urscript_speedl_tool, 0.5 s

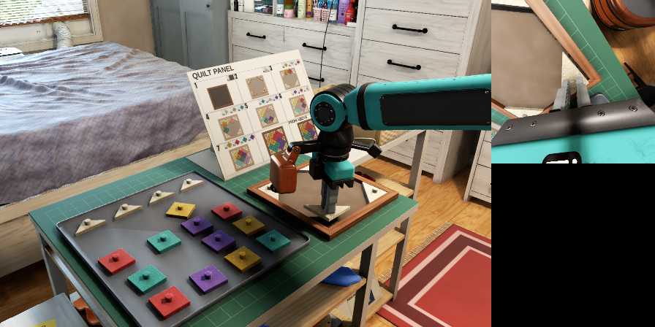R 176 502 785, 0 100 0, 24 0 -97, 13. Camera 1411, 0 45 89, 100 1 0

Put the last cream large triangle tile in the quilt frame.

speedl(in_tool([-0.001, 0.001, 0.036, 0.00, 0.00, -0.02]), a=5)
rq_move(233)
